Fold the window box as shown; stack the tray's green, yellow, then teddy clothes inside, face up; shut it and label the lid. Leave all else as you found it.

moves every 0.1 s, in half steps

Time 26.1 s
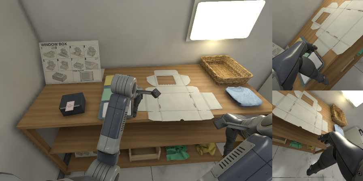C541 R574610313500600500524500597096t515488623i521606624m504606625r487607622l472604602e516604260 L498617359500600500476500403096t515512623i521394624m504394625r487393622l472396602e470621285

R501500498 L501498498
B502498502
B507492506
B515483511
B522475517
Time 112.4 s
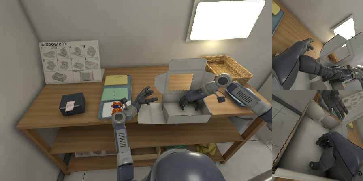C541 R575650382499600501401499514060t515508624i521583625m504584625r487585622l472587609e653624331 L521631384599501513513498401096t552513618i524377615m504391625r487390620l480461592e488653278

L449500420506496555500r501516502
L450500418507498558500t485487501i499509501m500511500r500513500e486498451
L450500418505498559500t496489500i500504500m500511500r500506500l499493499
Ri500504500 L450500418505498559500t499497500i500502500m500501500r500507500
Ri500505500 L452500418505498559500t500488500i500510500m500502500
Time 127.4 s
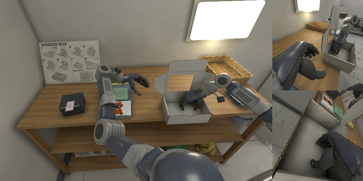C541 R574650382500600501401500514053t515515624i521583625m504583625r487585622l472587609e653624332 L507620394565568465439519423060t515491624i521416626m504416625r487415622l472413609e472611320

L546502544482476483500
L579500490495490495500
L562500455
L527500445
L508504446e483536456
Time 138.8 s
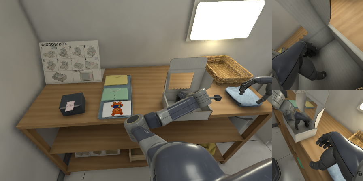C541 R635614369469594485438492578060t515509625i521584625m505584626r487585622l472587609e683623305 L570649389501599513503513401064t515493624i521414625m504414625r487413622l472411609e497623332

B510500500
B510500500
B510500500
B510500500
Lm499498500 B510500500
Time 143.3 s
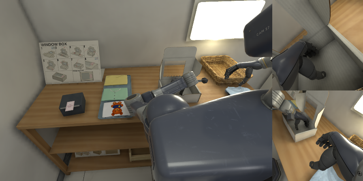C541 R634614402469594485438492578060t515509625i521584625m505584626r487585622l472587609e681623339 L568649422501599513503513401064t514493625i521414625m503414625r487413622l472411609e495623366

Lm501497500
Lm501498500
Lm501500500
Lm500501500
Lt501498501
Lm500501500
Lm500501500
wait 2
L499460479500500500500
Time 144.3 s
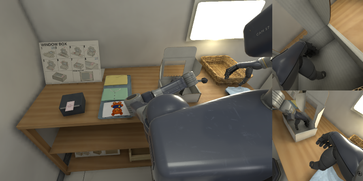C541 R634614402469594485438492578060t515509625i521584625m505584626r487585622l472587609e681623339 L568649422501599513503513401064t515492624i521414625m504413625r487413622l472411609e495623366

L497422458
L484414444494500500500t500501500e497466518
L467426437487500501500t499502500e491468512
L453436435483498502500e479470507
L441448434483498502500e460456504
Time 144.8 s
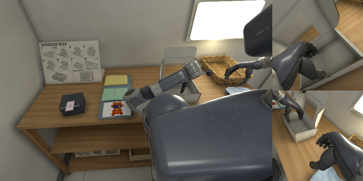C541 R634614402469594485438492578060t515509625i521584625m505584626r487585622l472587609e681623339 L562630408501600505504505400063t515492625i521414625m504413625r487413622l472412609e493616369

L429466435489500501500e426446490
L414482441e399442468
L404492455e386444446
L399496468e388450426
L396498480496500501500e399476413
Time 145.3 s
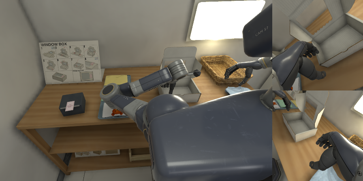C541 R633614402469594485438492578060t515509625i521584625m505584626r487585622l472587609e681623339 L540625395501600501504501400064t515492625i521414625m504413625r487413622l472412609e468602358

L395498488e420506406
L396500493e431522396
L402500494
L439500496
L480500499
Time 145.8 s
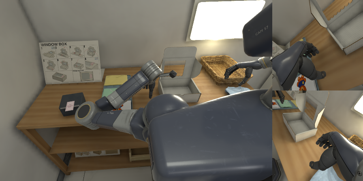C541 R633614402469594485438492578060t515509625i521584625m505584626r487585622l472587609e681623339 L515625393501600500504500400064t515492625i521414625m504413625r487413622l472412609e452606334

L500498500
hold
L499498498502500501500t500501500
L499500498t500506500i500493499m500498500
Lt499520498i500478495m500486498r500492499l500496499
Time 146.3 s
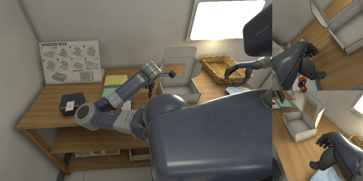C541 R633614402469594485438492578060t515509625i521584625m505584626r487585622l472587609e681623339 L515625393500600500504500400066t515494625i521412625m504413625r487413622l472412609e451606334

Lt499531492i500470490m500470491r500477495l500489496
Lt501535483i500466483m500463485r500465488l498475485
Lt502525485i500477487m500475488r500467485l497470478
Lt499513489i500488492m500487493l498478482
Lt500506494m500494496r500491493
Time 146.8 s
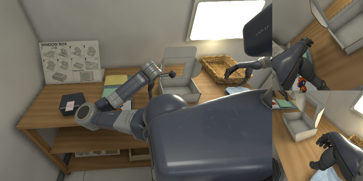C541 R633614402469594485438492578060t515509625i521584625m505584626r487585622l472587609e681623339 L515625393500600500504500400096t515535609i521371608m504374611r487372607l470380589e451606334

Lt500502497m500496497l500496495
L494500500t501496504i500504504m500505504r500504504l502505505
L458502518t500488510i500512510m500512510r500511510l502511511
L422506537t500488509i500512510m500512510r500511509l501507507
L403508544t500490507i500510507r500511508l500505504e486512446
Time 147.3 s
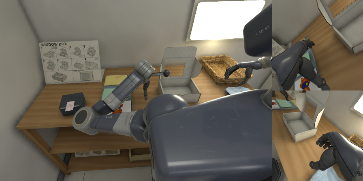C541 R633614402469594485438492578060t515509625i521584625m505584626r487585622l472587609e681623339 L506625397500600500504500400096t515527615i521380616m504380618r487379613l472387596e450608328

L401508544t500494503i500507504m500506503r500506504e489506456
L403508544t500496502i500504502e492504467
L405508545t500501500i500503501m500502501
L403508544t500496501i500507503m500504502r500501500
L403508544t500502498i501500500m500500501
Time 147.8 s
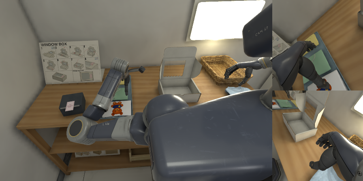C541 R633614402469594485438492578060t515509625i521584625m505584626r487585622l472587609e681623339 L480628410501600500504500400096t515521619i521389620m504387621r487385617l472389597e448610320

L403508544t500497501i500499500m500501500
L412506540t500488503i500503501m500503500e499488510
L446504525t500499501i500499500m500500499
Lt500496501i500502501m500501500
Lt500507498i500496499m500497500
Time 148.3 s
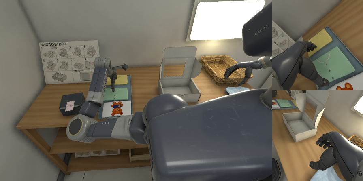C541 R633614402469594485438492578060t515509625i521584625m505584626r487585622l472587609e681623338 L462630418501600500504500400096t515515620i521389621m504388621r487386617l472389597e448608321

hold
hold
hold
L499498496
hold
hold
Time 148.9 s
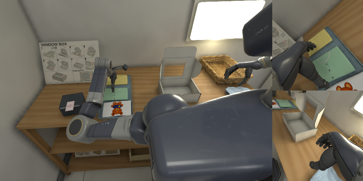C541 R633614402469594485438492578060t515509625i521584625m505584626r487585622l472587609e681623338 L462630418500600500504500400096t515520619i521387620m504386621r487386617l472389597e448608321

hold
L503530513506500500500t500499501i500502501m500501501r500501501l500501501
L503560526510498501500
L503568528512498501500i500501500
L502558523510500501500t500499500m500501500
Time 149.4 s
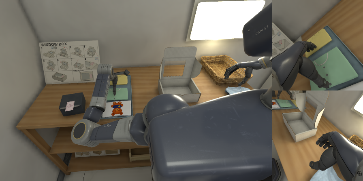C541 R633614402469594485438492578060t515509625i521584625m505584626r487585622l472587609e681623338 L462640422500600506505506400096t515519620i521389621m504387622r487387618l472390598e451616320

L501544511506500500500e509524496
L501530502
L500516506
L501506513
L500502516
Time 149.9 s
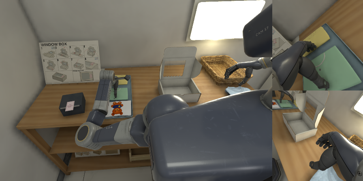C541 R633614402469594485438492578060t515509625i521584625m505584626r487585622l472587609e681623339 L462647426500600508505508400096t515520619i521388621m504388622r487387618l472390598e452619321

L500500516t500498501
L500490508
L500482500t500497501
L500486485498500501500
L502496471494500500500t500499500
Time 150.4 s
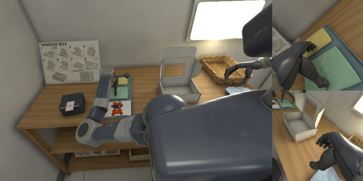C541 R633614402469594485438492578060t515509625i521584625m505584626r487585622l472587609e681623339 L462645427500600507505507400096t515517620i521388621m504388622r487387618l472390598e452618323

L503502466492500500500t500501500
L501504467492500500500
L502512478e497498489
L501520490498500499500
L501520498
